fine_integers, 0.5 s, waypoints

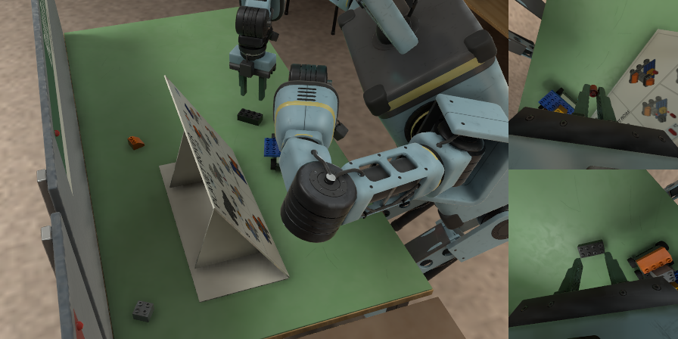R 417 -221 90, -1 0 -100, -88 47 0, 41. L 331 118 145, -1 0 -100, 85 52 -1, 14. Base. Camera 496 1019 981, -5 -73 -69, -100 6 1
41710,-22142,9010,16173,-26864,-34,4144,33125,11826,14538,-15336,-27314,73,1438,0,0,0

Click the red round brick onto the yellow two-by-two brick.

41701,-22134,8991,16181,-26874,-44,4144,32737,213,13021,-14007,-28070,157,0,-42,-25,-3
